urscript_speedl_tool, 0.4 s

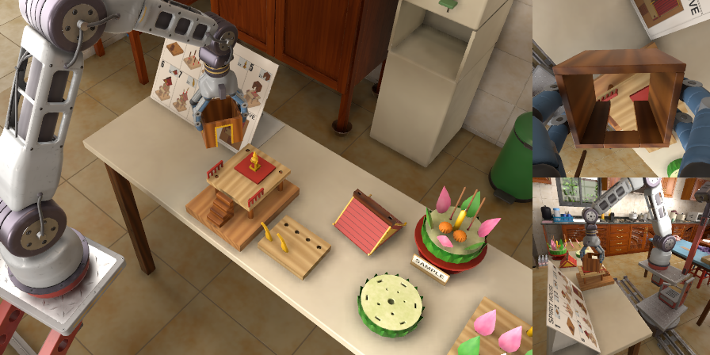R -114 959 994, -2 100 -2, 95 3 30, 93, tips 19 -55 147, 18 54 147, -18 54 147, -18 -55 147. Base. Camera 1997, 0 77 64, 100 -1 0

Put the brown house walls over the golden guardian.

speedl(in_tool([-0.061, 0.050, -0.025, -0.02, 0.01, 0.72]), a=5)
rq_move(97)
set_thumb([0.000, 0.000, 0.000])
set_index([0.000, 0.000, 0.000])
set_middle([0.000, 0.000, 0.000])
set_ring([0.000, 0.000, 0.000])
set_base([0.000, 0.000, 0.000])
